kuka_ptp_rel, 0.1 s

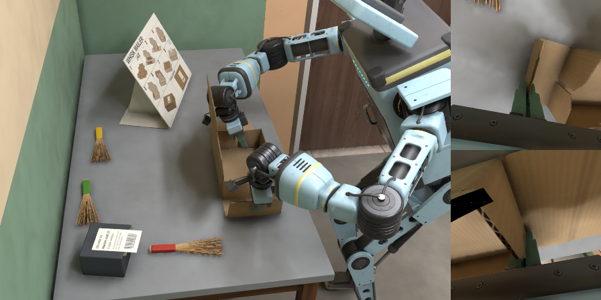R joints 98 20 -82 75 -90 100 -127, 490 -108 21, -39 -2 -92, 5 -100 0, 2. L joints 94 55 -73 105 85 -79 50, 496 253 66, 2 -24 -97, 6 -97 24, 3. Torso joints 384. Base. Camera 691 1309 1062, -8 -80 -60, -100 8 2

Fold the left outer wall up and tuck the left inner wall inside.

R: GRIP(0.0)
L: PTP_REL {A1 2.08, A2 -2.25, A3 -0.71, A4 0.21, A5 -1.28, A6 -3.90, A7 2.72}
L: GRIP(4.1)
